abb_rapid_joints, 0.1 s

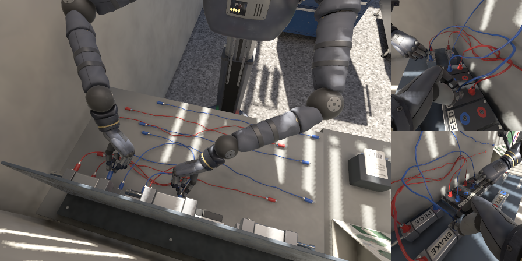R joints 65 59 -83 94 68 -34 -77, 625 -302 192, 76 -27 -59, -2 90 -43, 0, tips 16 36 125, 17 54 126, 6 44 69, -10 40 61, -21 39 55. L joints 52 13 -79 72 30 -23 -35, 629 -87 116, 77 -5 -64, 6 100 -1, 0, tips 16 -36 125, 17 -53 126, 6 -44 69, -10 -40 61, -21 -40 55. Torso joints 865. Base. Camera 780 11 848, -46 -13 -88, -24 97 -1
T_ROB_R: MoveAbsJ [65.3,59.4,-83.5,94.5,67.7,-34.4,-76.7], vmax, fine, tool0;
T_ROB_R: g_MoveTo 0.0;
T_ROB_R: Set_thumb [16.4,36.1,124.9];
T_ROB_R: Set_index [17.0,54.0,126.3];
T_ROB_R: Set_middle [6.2,43.8,68.9];
T_ROB_R: Set_ring [-9.7,39.8,61.1];
T_ROB_R: Set_little [-20.7,39.3,55.5];
T_ROB_L: MoveAbsJ [51.8,12.6,-79.3,71.7,30.0,-22.6,-35.0], vmax, fine, tool0;
T_ROB_L: g_MoveTo 0.0;
T_ROB_L: Set_thumb [16.5,-35.9,124.6];
T_ROB_L: Set_index [17.1,-53.2,125.8];
T_ROB_L: Set_middle [6.4,-43.7,69.0];
T_ROB_L: Set_ring [-9.9,-40.3,61.2];
T_ROB_L: Set_little [-21.2,-39.7,55.2];
Set_torso [865.3];
Set_base [0.0,0.0,0.0];

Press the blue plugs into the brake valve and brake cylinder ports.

T_ROB_R: MoveAbsJ [66.2,57.9,-83.5,91.5,72.1,-34.7,-81.7], vmax, fine, tool0;
T_ROB_R: Set_thumb [16.0,46.3,121.6];
T_ROB_R: Set_index [18.4,42.5,122.4];
T_ROB_R: Set_middle [6.2,43.8,66.5];
T_ROB_R: Set_ring [-9.8,39.9,59.4];
T_ROB_R: Set_little [-20.8,39.3,53.7];
T_ROB_L: MoveAbsJ [54.1,11.8,-82.0,68.1,34.4,-19.7,-37.0], vmax, fine, tool0;
T_ROB_L: Set_thumb [16.1,-46.4,121.6];
T_ROB_L: Set_index [18.1,-42.9,122.1];
T_ROB_L: Set_middle [6.4,-43.7,66.0];
T_ROB_L: Set_ring [-9.9,-40.3,59.5];
T_ROB_L: Set_little [-20.7,-40.2,53.3];
Set_base [0.1,0.0,0.0];
